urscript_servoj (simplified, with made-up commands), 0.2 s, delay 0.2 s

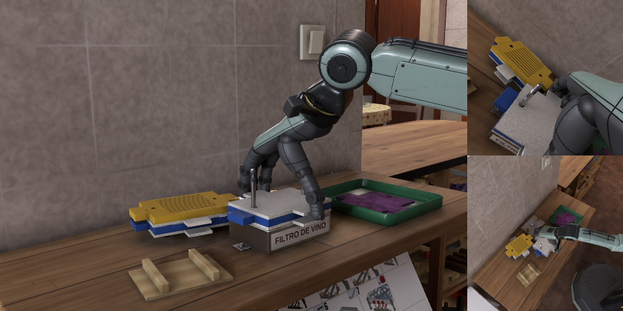R joints -50 7 96 -18 -71 29, 462 395 58, 0 0 -100, 93 38 0, 115, tips 19 -27 139, 28 140 141, 5 140 142, -17 132 142. Torso joints 749. Camera -241 657 286, 95 -25 -19, -26 -96 -3
servoj([-0.8777, 0.1282, 1.6768, -0.3078, -1.2327, 0.5057])
rq_move(0)
set_thumb([0.019, -0.027, 0.139])
set_index([0.028, 0.140, 0.141])
set_middle([0.005, 0.140, 0.142])
set_ring([-0.017, 0.132, 0.142])
set_torso([0.749])

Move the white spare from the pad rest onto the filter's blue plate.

servoj([-0.8787, 0.1404, 1.7351, -0.3016, -1.3004, 0.4843])
rq_move(1)
set_thumb([0.018, -0.035, 0.134])
set_index([0.028, 0.147, 0.135])
set_middle([0.005, 0.146, 0.136])
set_ring([-0.017, 0.145, 0.133])
